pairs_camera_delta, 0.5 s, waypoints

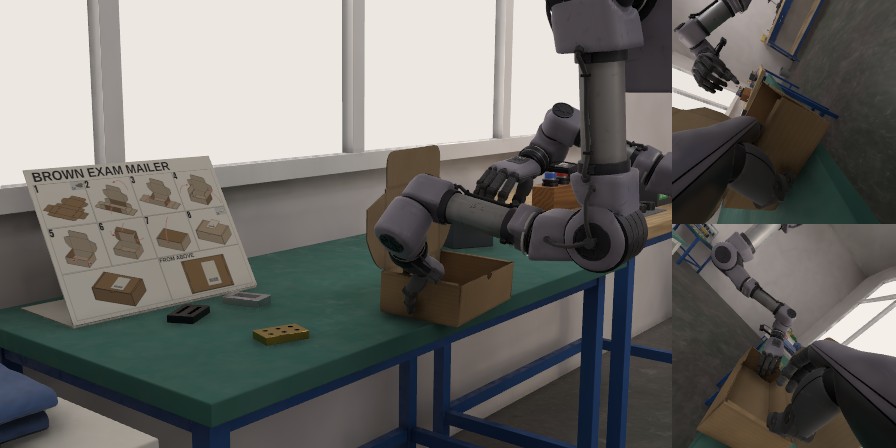R 325 -17 1731, -40 91 -6, -57 -30 -77, 35, tips 15 22 125, 23 72 126, 5 72 126, -13 72 122, -33 73 109. L 137 149 1564, -25 82 51, -66 24 -71, 3, tips 16 -42 121, 22 -61 124, 5 -60 124, -12 -62 120, -31 -60 109. Base. Camera 1221, 0 -99 -16

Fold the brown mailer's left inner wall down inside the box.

R: position x=+7 y=-4 z=+5 rotation rx=+0.0 ry=+0.3 rz=+0.1 grip=+7 thumb thumb_x=+0 thumb_y=-4 thumb_z=+0 index index_x=+0 index_y=+4 index_z=+0 middle middle_x=+0 middle_y=+4 middle_z=+0 ring ring_x=+0 ring_y=+4 ring_z=+0 little little_x=-1 little_y=+3 little_z=+0 | L: position x=+1 y=+1 z=+0 rotation rx=+6.0 ry=-1.9 rz=+8.0 grip=-3 thumb thumb_x=+3 thumb_y=-25 thumb_z=-12 index index_x=-1 index_y=+18 index_z=-7 middle middle_x=+0 middle_y=+9 middle_z=-4 ring ring_x=+0 ring_y=+3 ring_z=+0 little little_x=-2 little_y=+2 little_z=+0 | base forward=+0 left=+0 turn_left=+0.0
